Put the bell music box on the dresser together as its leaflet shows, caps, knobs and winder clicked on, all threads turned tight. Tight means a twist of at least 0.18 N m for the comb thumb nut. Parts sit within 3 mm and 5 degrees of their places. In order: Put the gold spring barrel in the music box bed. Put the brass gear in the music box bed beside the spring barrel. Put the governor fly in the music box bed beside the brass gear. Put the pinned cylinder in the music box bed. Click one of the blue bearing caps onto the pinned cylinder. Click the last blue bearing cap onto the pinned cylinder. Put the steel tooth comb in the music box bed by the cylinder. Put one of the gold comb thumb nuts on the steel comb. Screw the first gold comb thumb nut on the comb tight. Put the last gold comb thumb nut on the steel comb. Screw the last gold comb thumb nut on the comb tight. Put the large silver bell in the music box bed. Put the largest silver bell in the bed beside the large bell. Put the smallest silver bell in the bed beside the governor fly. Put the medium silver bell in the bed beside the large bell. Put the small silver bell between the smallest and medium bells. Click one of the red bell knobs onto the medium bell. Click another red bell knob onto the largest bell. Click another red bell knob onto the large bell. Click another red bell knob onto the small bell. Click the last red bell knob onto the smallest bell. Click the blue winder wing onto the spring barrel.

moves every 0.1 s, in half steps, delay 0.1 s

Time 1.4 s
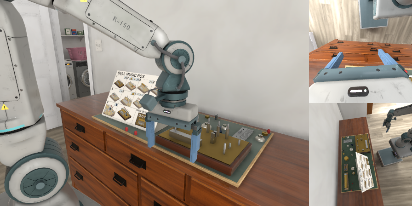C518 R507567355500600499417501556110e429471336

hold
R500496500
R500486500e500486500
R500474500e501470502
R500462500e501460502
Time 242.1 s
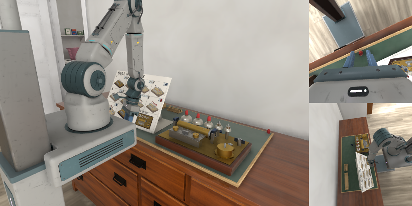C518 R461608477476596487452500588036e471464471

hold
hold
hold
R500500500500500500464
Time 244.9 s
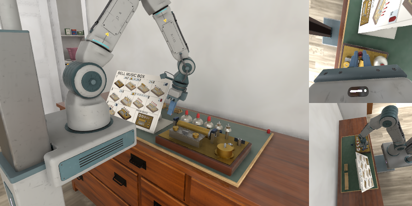C518 R518580459475596513546500589014e482451442

R576488477501538499500e521514497
R576486477501538499500e524514494
R578486475500538500500
R579488474500538500500
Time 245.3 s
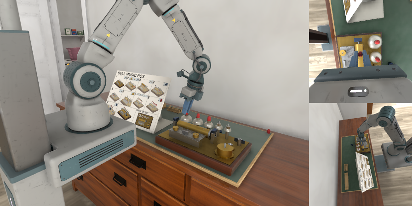C518 R535578454480596519569500572014e488454440

R578488475500536500500
R578486475500538500500
R576486477500538500500
R576490477501536499500
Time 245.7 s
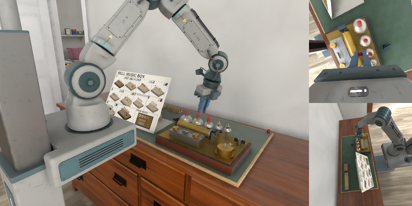C518 R552575448486596524587501550014e494458439

R572494478500534497500
R562504482499530499500
R545524487500522500500
R527536491500514500500
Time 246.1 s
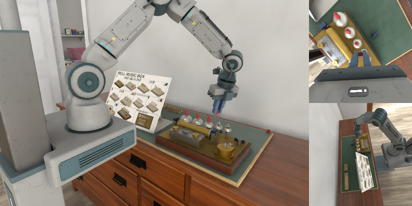C518 R566575444492596526596500528014e501463438

R513532496
R503518500
R500508500
R499502499
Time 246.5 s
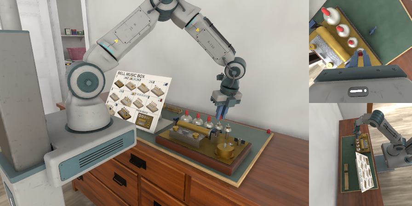C518 R569581443494596527597500524014e505468439

hold
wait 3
R499502499
R496504496
R496508496
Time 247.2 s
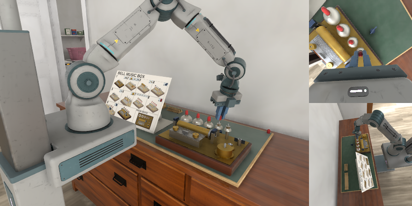C518 R568581443494596527597500524014e505468439

R499510499
R500512500
R501510501
R500512500
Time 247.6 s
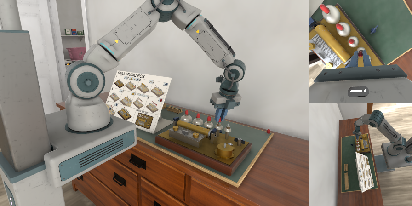C518 R568583443494596527597500524014e506468438

R500496500
hold
R499494499
hold
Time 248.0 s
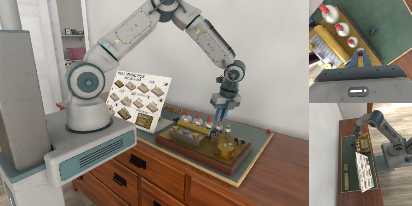C518 R568583443494596527597500524014e506468438

hold
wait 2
R501502499
R501504499
hold
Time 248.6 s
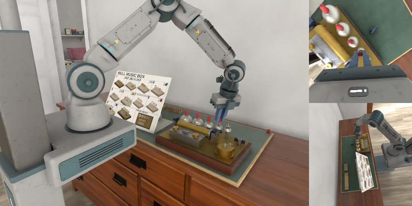C518 R568583443494596527597500524014e506468438

R501506499
R501508499
R500510497
R499510499
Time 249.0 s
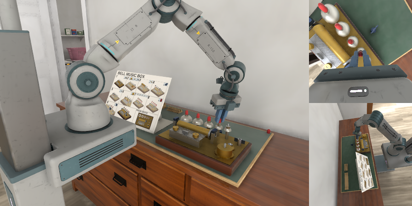C518 R568584443493596527597500524014e507469438

hold
hold
R500516500
R500526503
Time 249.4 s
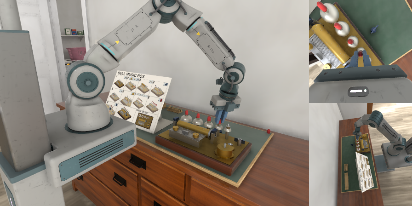C518 R568585443494596527597500524014e507469438

R500528503
R500524500
R500514500
R500502497
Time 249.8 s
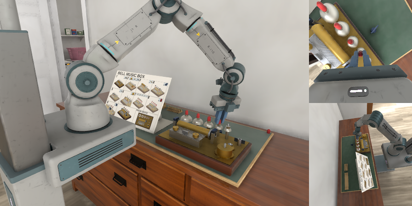C518 R568585443494596528597499524014e507470438

R500500497
R500498497
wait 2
R500498497500500500522
hold
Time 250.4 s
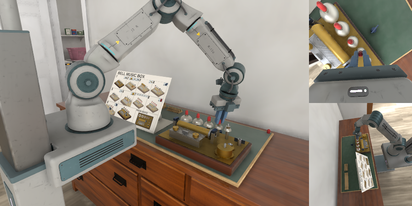C518 R568585443493596527597500524014e507470438

hold
hold
R500492503
R499474501
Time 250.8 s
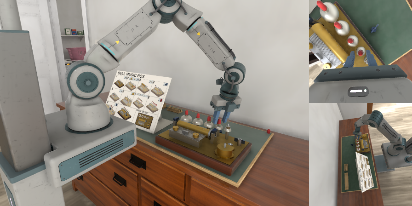C518 R568585442494596527597500524036e507470438

R504456502500502500500
R511442503503506500500
R524450508504512502500
R539472513507520502500
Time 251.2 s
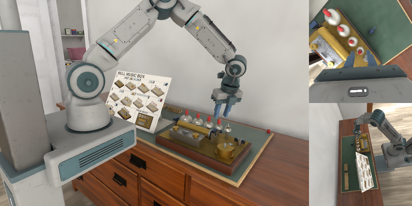C518 R569577443494596528598500522036e504466438

R556496520508528500500
R567512523511532501500
R570522526511534501500
R572526526513536499500
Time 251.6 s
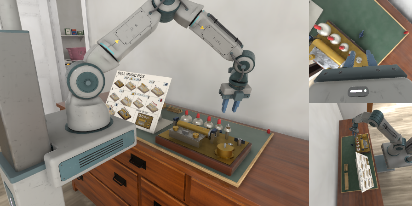C518 R580574447499594534600500503036e508470437

R572524526511538498500
R572524523511538498500
R574524525513536496500
R574524525512536495500
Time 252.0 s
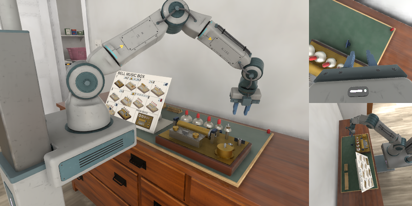C518 R596580452510591540597500475036e515480438

R574524525510538493500
R574524525510538493500
R574524525512536492500
R574524525512536492500
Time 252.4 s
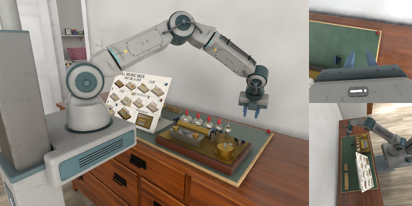C518 R612585458524587543587500450036e521490438

R574524525509538492500
R574524525508538490500
R575524523508538490500
R574524522508536490500
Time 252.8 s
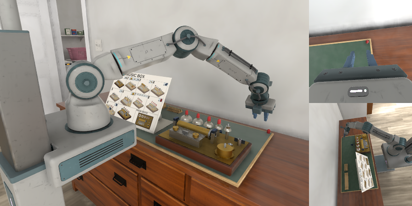C518 R628590463541582540570500428036e525503441

R565526522506532489500
R551532521505526490500
R533532513502518493500
R515526505
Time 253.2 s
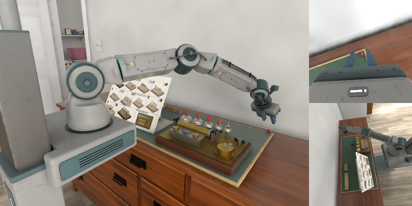C518 R641596468554577533551501414036e527519443

R504516502
hold
hold
hold
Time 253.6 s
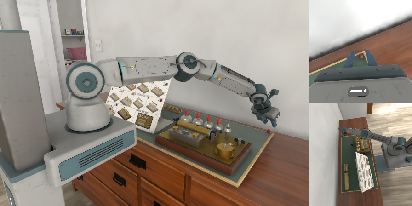C518 R643600468557577531548500412036e528524443

R499510499
R501522499
R501532499
R500534500
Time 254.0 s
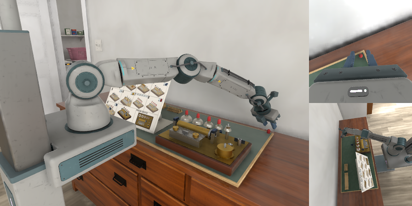C518 R644603468557577531548500412036e528526442

R499530501
R501520501
R500512500
hold
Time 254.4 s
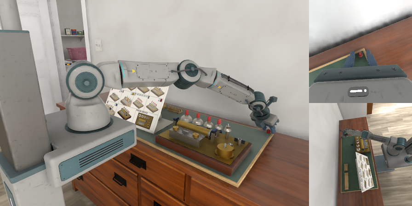C518 R644609468556577531548500412036e529532441

hold
hold
R500500500501500501464
hold
R500500497500500500500
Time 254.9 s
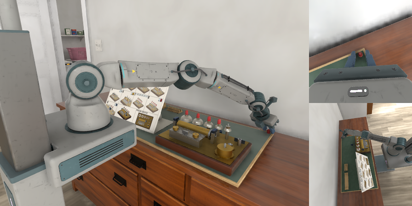C518 R644609468556577531548500412015e529532441

hold
R500490500
R499472499
R486458491500496500500e492438512
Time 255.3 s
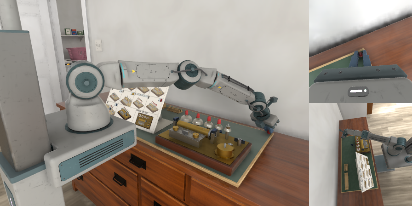C518 R644609468556577531548500412013e529532441

R464456481500488500500e490408509
R441456470500480500500e486382494
R418454461500474500500
R407452457500468500500
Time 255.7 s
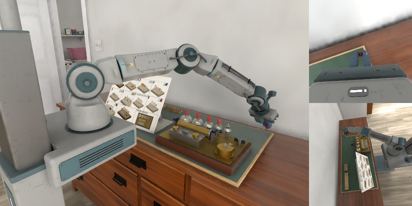C518 R637600464554576535555500416013e527513442

R403454456499466501500
R405454454499468501500
R403454453500468503500
R403452453501466501500
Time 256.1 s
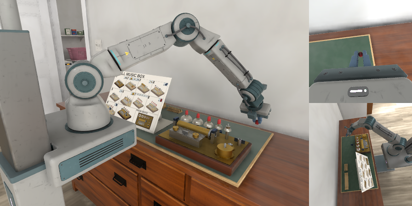C518 R616589455545576546573499431013e522488432

R405452451500466500500
R406454453499468501500
R405454454500468503500e462444473
R413462458500470503500
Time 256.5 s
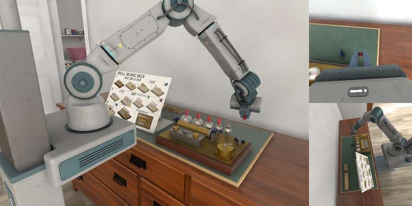C518 R595579446533576556587499451013e514472423

R428474463499474501500
R445496469499480501500
R459524478501486501500
R475536487501490501500
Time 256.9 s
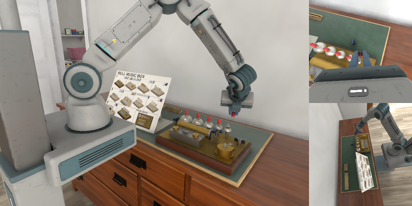C518 R579573438521577561595499468013e508464418

R490530492
R497518497
hold
R501502499
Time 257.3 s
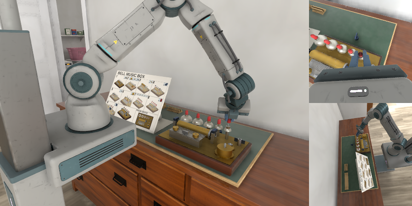C518 R576580436518576562596500472013e511467417

hold
hold
hold
R499502501
R500504503
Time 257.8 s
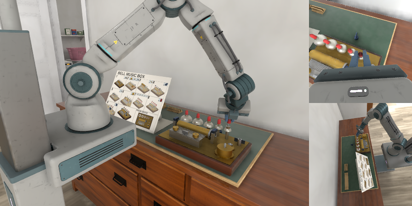C518 R576580436518576562596500472013e511467417

R500508503
R501510501
R500510500
R500512500
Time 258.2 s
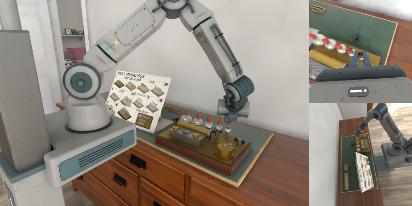C518 R576581437518576562596500472013e512468417

R501514501
R500510500
R501508499
R500500500
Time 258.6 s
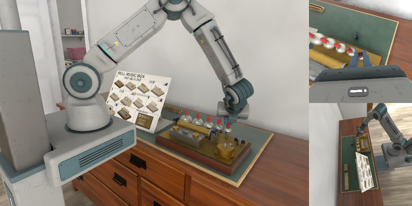C518 R576583437518576562596500472013e513469417

hold
hold
hold
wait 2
R503514503
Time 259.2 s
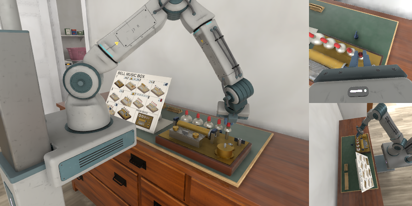C518 R576583437518576562596500472013e513469417

R503524506
R504526507
R504522507
R503514503
